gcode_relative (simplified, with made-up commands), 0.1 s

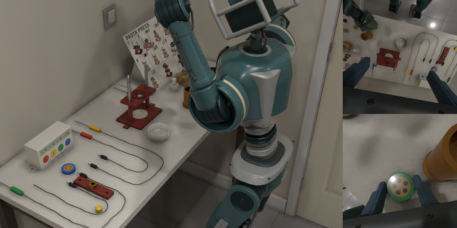R 323 -214 871, 32 38 -87, 77 -64 1, 51. L 353 -7 1386, 0 0 -100, 0 100 0, 110. Base. Camera -448 1280 2021, 43 -70 -57, -85 -52 0

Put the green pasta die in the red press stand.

T1 G91 G1 X0.3 Y0.0 Z15.0 A0.0 B0.0 C0.0 S43.0
